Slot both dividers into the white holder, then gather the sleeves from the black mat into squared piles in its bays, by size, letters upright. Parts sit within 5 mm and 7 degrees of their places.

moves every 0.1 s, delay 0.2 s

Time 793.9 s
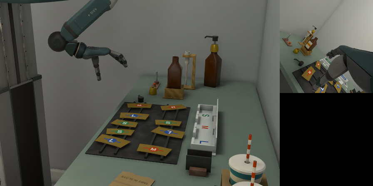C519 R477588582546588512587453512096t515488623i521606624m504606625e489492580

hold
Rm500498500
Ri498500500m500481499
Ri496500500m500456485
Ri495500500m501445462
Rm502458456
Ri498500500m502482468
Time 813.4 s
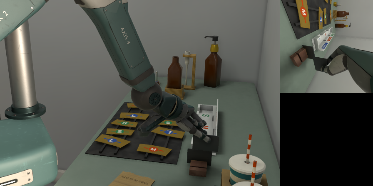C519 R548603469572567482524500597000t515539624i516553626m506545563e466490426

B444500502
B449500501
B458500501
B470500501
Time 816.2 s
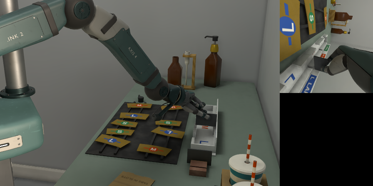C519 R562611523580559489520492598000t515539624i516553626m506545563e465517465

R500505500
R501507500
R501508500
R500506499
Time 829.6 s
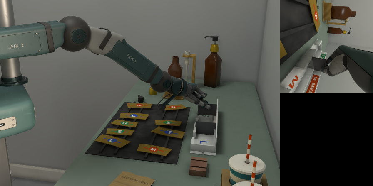C519 R569614552580559488525486596000t516537624i517551625m507545563e458538490

hold
hold
R500503500
R500506500
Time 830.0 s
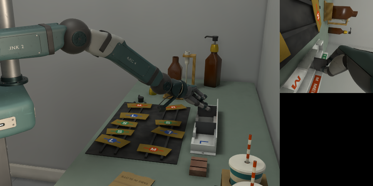C519 R569614552580559488525486596000t516537624i517551625m507545563e458538490

R500508500
R500508500
R500507500
R500506500
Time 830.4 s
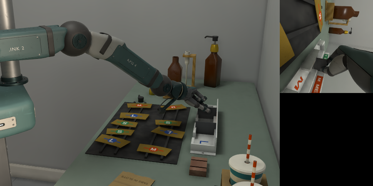C519 R569618552580559488525486596000t516537624i517551625m507545563e458541490

hold
hold
Rt501507498i500496499
Rt500502500i500499500
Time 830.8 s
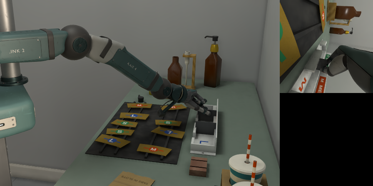C519 R569619552580559488525486596000t515537624i517551625m507545563e458543490

Rt500499500i500501500
Rt501497500i500503501
Rt501495500i500505501
Rt501493500i498514501m500499505
Rt500495500i498510500m500498507
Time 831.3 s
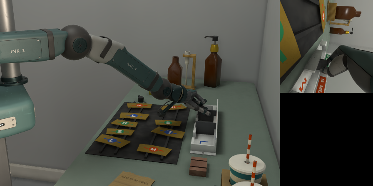C519 R569619552580559488525486596002t515533624i517553626m507545563e458543490

Rt500501500i499506499m500498508
Ri500501499m500498504
Rm500500502
R499498500t499500500i500501500m500500502
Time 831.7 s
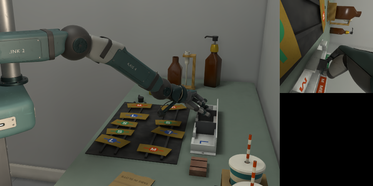C519 R569619552580559488525486596006t515531624i516561626m507542571e458543490

R496488500t500499500
R493476499501500502500t500495500i499506500m499501502
R487468489507506512500t500483500i499517500
R481469477513514523500t500480500i500520500
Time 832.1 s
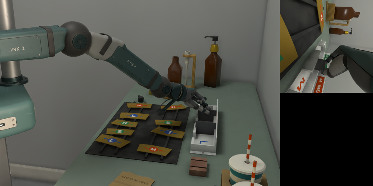C519 R567613551578562488526485595010t515529624i515565626m506543574e458536490

R475477468518521531500
R470487463520527535500
R468493460520532536500
R466496460519535535500
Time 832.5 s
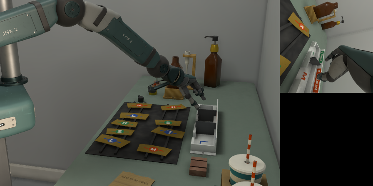C519 R556606540545589490557480580037t515512624i516582626m506543574e455514484

R466498460517537534500
R466499461515539532500
R467500461513541530500
R467500461511543529500
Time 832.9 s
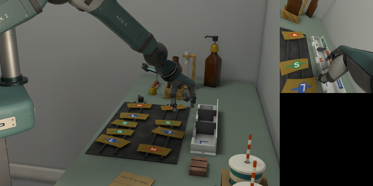C519 R537605522490599509596507528038t515510624i516583626m506543574e451501477

R468500460509544528500
R469501460506545526500
R469501459504546524500
R469500459501547523500
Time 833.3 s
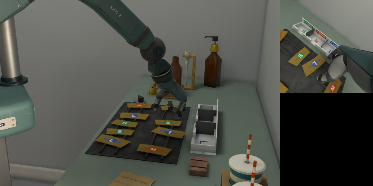C519 R524605509469589533589539476038t515510624i516583626m506543574e448493470

R468500458499547522500
R468500458496547521500
R467500458494548520500
R466499458491548519500
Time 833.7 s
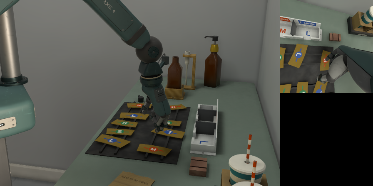C519 R509604490476580555528560426038t515510624i516583626m506543574e446488463

R464499459488547519500
R463498460486546519500
R461499460483546518500
R460499461481545518500
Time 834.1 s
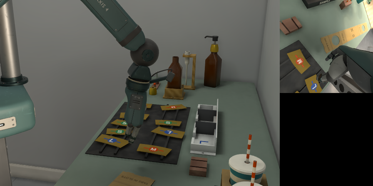C519 R494604472492585552458544421038t515510624i516583626m506543574e444484457

R460499464479542517500
R462501469479537516500
R469503476482529513500
R478505484487520510500
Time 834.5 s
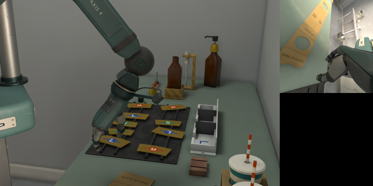C519 R478604456496596528412510453038t515510624i516583626m506543574e444484452

R489504492493510506500
R496502498497503502500
hold
R500499501500500500500
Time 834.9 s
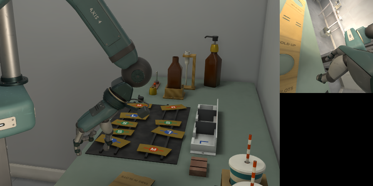C519 R474606452493598520406500465038t515510624i516583626m506543574e446486450

B500500501
R500500500 B504500506
B510500516
B517500527
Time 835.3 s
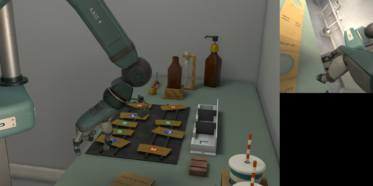C519 R474605452492598520407500464038t515510624i516583626m506543574e446486450

B524501538
B531501548
R500500501 B536502557
B541502564
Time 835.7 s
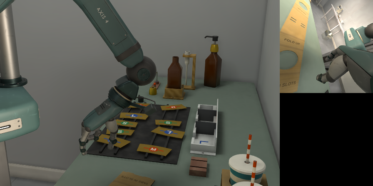C519 R480606454490598519412500452038t515510624i516583626m506543574e452486449

R500500501500500500500 B545503570
B547503574
B549504577
B550504578
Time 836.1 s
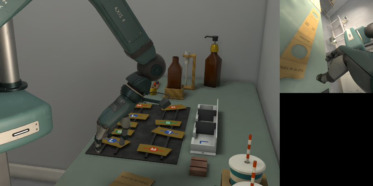C519 R489606460486598516424500435038t515510624i516583626m506543574e462486449

B550504578
B548504574
B546503571
B543503565
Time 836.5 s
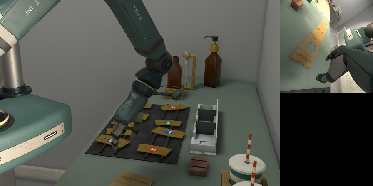C519 R496606466483598513440500420038t515510624i516583626m506543574e474486450

B538503560
R500500500 B533502552
B527502541
B521501531
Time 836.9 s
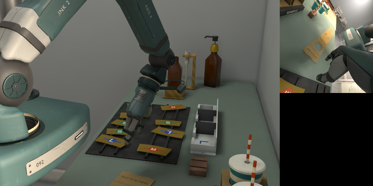C519 R501606473481598509456500410038t515510624i516583626m506543574e482486453

R500500499 B514501521
B507501510
R500499499
hold
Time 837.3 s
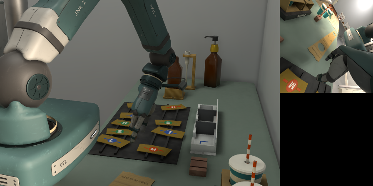C519 R504606476480598508461500408038t515510624i516583626m506543574e486486455

R500500500
hold
hold
hold
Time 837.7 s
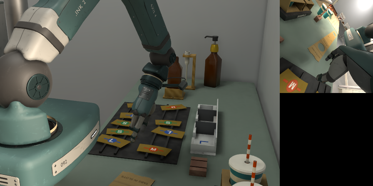C519 R504606476480598508461500408038t515510624i516583626m506543574e486486455

hold
R508507508 B500500500
R516515517
R524521525500501500500
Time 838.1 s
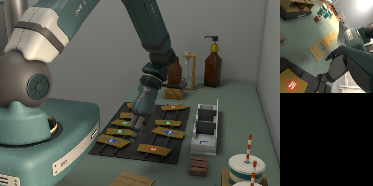C519 R505607477480598508461500408038t515510624i516583626m506543574e487487456

R527524528500501500500
R523524523
R516520516
R508511508
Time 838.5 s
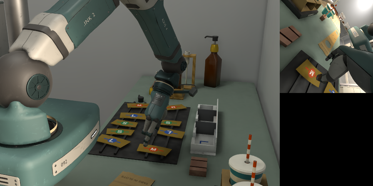C519 R516618489480598508460499408038t515510624i516583626m506543574e494501463

hold
hold
R499500500
R500501500
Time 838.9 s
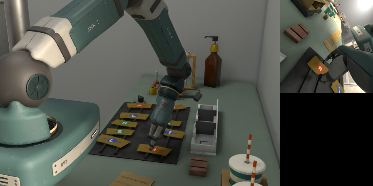C519 R517619490480598509460500408038t515510624i516583626m506543574e496504465

R500505500
R500510499
R500511499
R500510500500500500500
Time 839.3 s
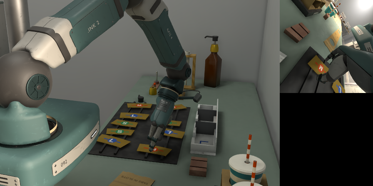C519 R517622490480598508460500408038t515510624i516583626m506543574e496506466

R500508500
R500505500
R500502500
hold
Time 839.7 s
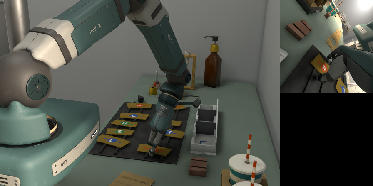C519 R517625490480598508460500408038t515510624i516583626m506543574e497508466

hold
Rt500506500i500496500
hold
Ri500496500
Rt500504500i500495500
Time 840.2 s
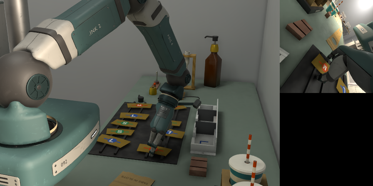C519 R517625490480598508460500408033t515514624i516580626m506543574e497508466

Rt500503500i500495500
Rt500499500i500498500
Rt500503499i500497499m500500499
Rm501500497
Rt501505499i500496499
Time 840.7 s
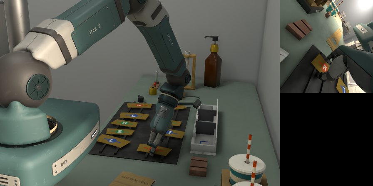C519 R517625490480598509460500408030t515516624i516577626m506543574e497508466

Rm500500497
Rt500504500m500500497
hold
hold
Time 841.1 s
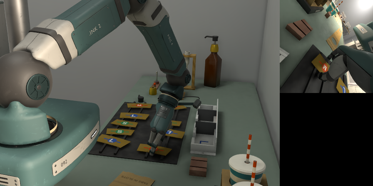C519 R517625490480598509460500408029t515517624i515577625m506544570e497508466

R500490500
R500478501501499501500
R501467504504494503500
R501462509509486506500
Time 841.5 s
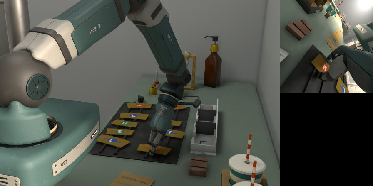C519 R517621490480598509461500408029t515517624i515576625m506543569e496505465

R502471516516475511500
R503484521521465515500
R504493522523460517500
R503496521523458516500
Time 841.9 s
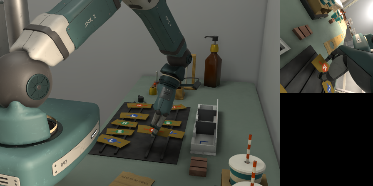C519 R517609497460590519493518402029t515517624i515576625m506543569e493498462

R503498519523457515500
R503498517522457514500
R504498514521456512500
R505497512520455511500
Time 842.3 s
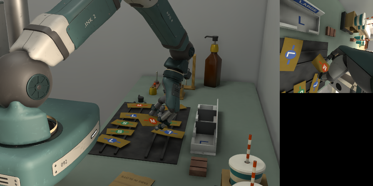C519 R517607505431572510543552426029t515517624i515576625m506543569e494500463

R506497511519455510500
R508497509518454509500
R510496508517454508500
R511496506516453507500
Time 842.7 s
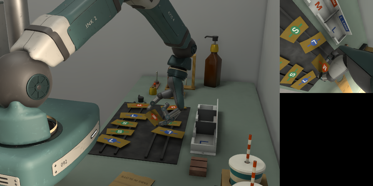C519 R519605509423562483564573475029t515517624i515576625m506543569e494502464

R513496506515452506500
R516495506515452505500
R518495506514452504500
R519495507513451503500
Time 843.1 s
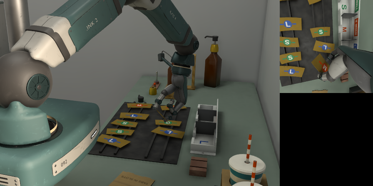C519 R526603511446564445547577543029t515517624i515576625m506543569e495503465

R521495509512451502500
R523495511511451500500
R524495513510451499500
R525495514509451498500
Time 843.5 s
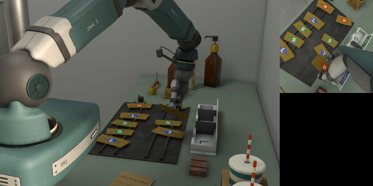C519 R535602514485573433506568573029t515517624i515576625m506543569e495505466

R526496517508450497500
R526496519507450496500
R526497521506450494500
R526499522505451493500
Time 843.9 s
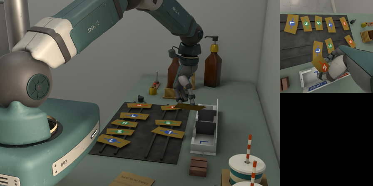C519 R548600522534580450455560566029t515517624i515576625m506543569e496507467

R524506524504453492500
R520514522503459493500
R512521514501474495500
R504524505501490498500
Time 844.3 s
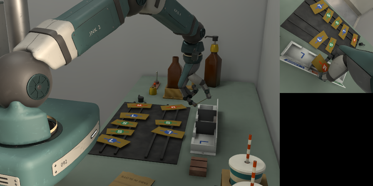C519 R561602535565576496426564522029t515517624i515576625m506543569e497513469

R500516500
hold
R500500499500500500500
hold
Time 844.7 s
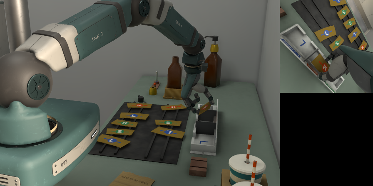C519 R562609536566575502426565515029t515517624i515576625m506543569e498516470

R500501500
R499508500502499499500
R499516499503498498500
R499521498502499498500
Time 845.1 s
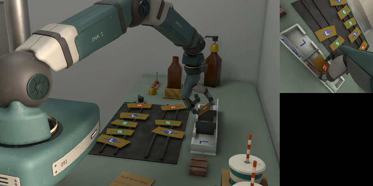C519 R562610536567574503426566515029t515517624i515576625m506543569e498517470

R500521499
R499518500
R499512500t499503500i500497500
R499507500t500501500i500499500
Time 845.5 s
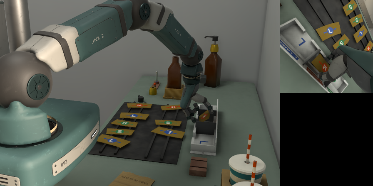C519 R562620536568573505427567516029t515517624i515576625m506543569e499520471

Rt500499500i500501500
Rt500497500i500503500
Rt500495500i500504500
hold
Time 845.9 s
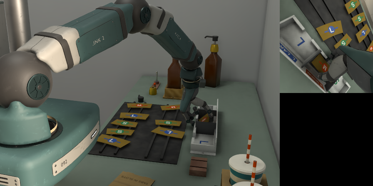C519 R562621536568573505427567516031t515515624i515578625m506543569e499521471

Ri500503500
Ri500503500
hold
Ri500504500
hold
R499500500i500504500
Ri500504500
R498499500i500505500
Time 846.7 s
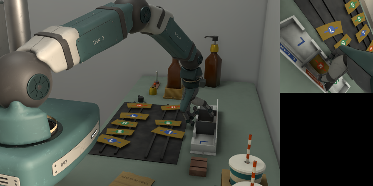C519 R562621536568573505427567516036t515511624i515580625m506543569e499521471

R498499500
hold
hold
R500500500
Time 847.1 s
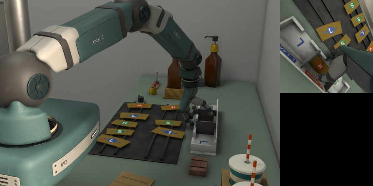C519 R561620536568573505427567516037t515511624i515582625m506543569e499520471

hold
R499499500
R498497500500499500500
R496492501i500502500
R497482501i500499500m500500502
R498472499500501500500t500496500i500501500m500500504
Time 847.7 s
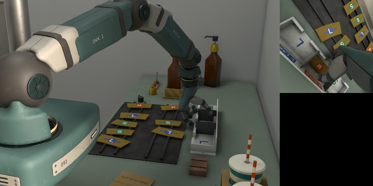C519 R560618536568573506427567515038t515511624i515585625m506543569e498518471

R496464495503510500500m500500504
R492463490506521501500t500497500m500500503
R486478486510534502500m500500502
R481496482514544503500
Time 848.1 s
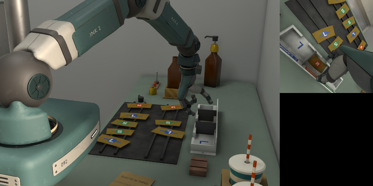C519 R558605534568573499430566529042t515508624i515585625m506543573e495507467

R478507482517547505500
R477509484518548506500
R476510487520548508500
R476510489521547510500
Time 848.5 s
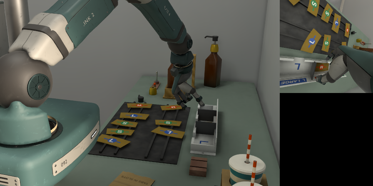C519 R547606525550583473472545585042t515507624i515586625m506543574e491495462

R476510491522545511500
R477510493523544512500
R479513494523542514500
R481515495522538514500
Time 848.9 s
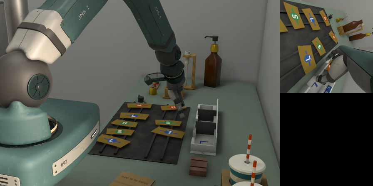C519 R536612521517597481530513594043t515507624i515586625m506543574e488489458

R486517497517528511500
R491517498512518508500
R496512499506509504500
hold
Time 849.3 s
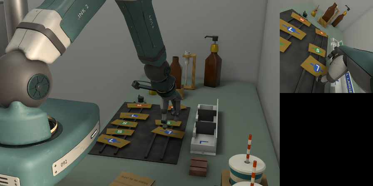C519 R531618521499600499561501579043t515507624i515586625m506543574e488491459

hold
R500499500500500500500
hold
R500501500
R501505501
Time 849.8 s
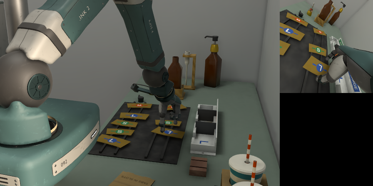C519 R530619521498600501563500578043t515507624i515586625m506543574e488491459

R501510501
R501512501
R500510500
R500508500
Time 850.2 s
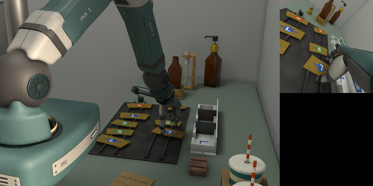C519 R531623521498600501563500578043t515507624i515586625m506543574e490494461

R500505500
hold
hold
hold
